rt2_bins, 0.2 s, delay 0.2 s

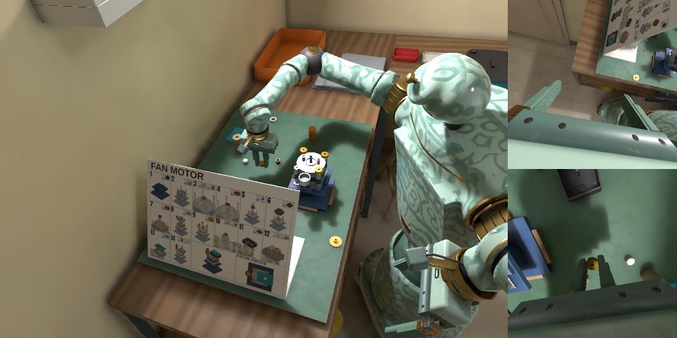R 554 -267 898, 0 0 -100, 88 -47 0, 20. L 401 340 1135, 43 -26 -86, -50 -87 1, 110. Base. Camera 617 565 1728, -3 -70 -72, -98 15 -11

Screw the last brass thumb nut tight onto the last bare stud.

0 124 137 145 128 129 199 254 128 128 128 128 128 128 0 128 128 128
